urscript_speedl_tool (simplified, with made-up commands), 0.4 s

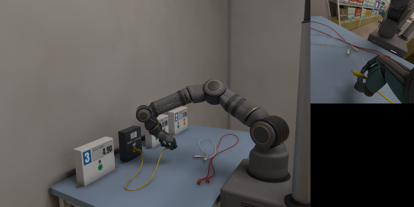R 43 419 1095, 4 89 46, 86 21 -46, 3, tips 15 27 90, 16 47 91, 6 38 53. Base. Camera 489, -1 18 98, 100 5 0

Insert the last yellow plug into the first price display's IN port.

speedl(in_tool([0.082, -0.048, 0.043, 0.39, -0.17, -0.56]), a=5)
rq_move(255)
set_thumb([0.002, 0.004, 0.000])
set_index([-0.001, -0.002, 0.000])
set_middle([0.000, 0.000, 0.000])
set_base([0.000, 0.000, 0.000])
